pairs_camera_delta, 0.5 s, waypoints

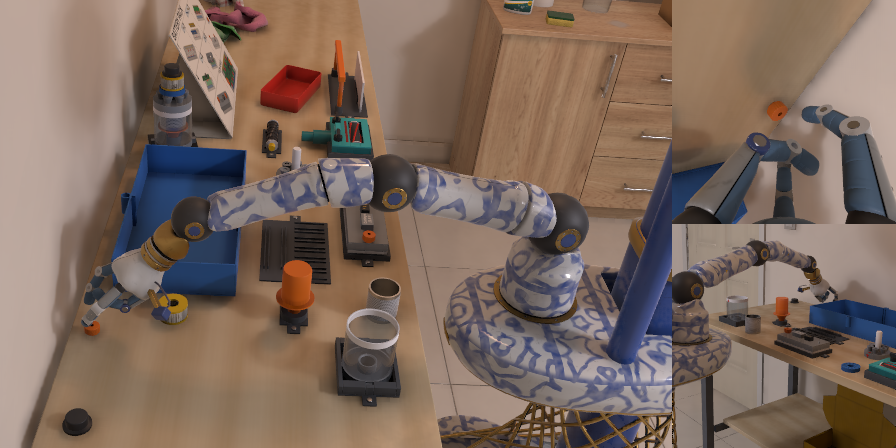R -409 154 1415, -71 64 29, -69 -53 -50, 45, tips 0 27 105, 28 16 147, -28 16 146. Base. Camera 994, 9 -83 -56

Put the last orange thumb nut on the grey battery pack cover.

position x=+0 y=+24 z=+15 rotation rx=+0.0 ry=-0.2 rz=-0.3 grip=+1 thumb thumb_x=+0 thumb_y=+0 thumb_z=-6 index index_x=+0 index_y=+0 index_z=+0 middle middle_x=+0 middle_y=-1 middle_z=+0 | base forward=+0 left=+0 turn_left=+0.0
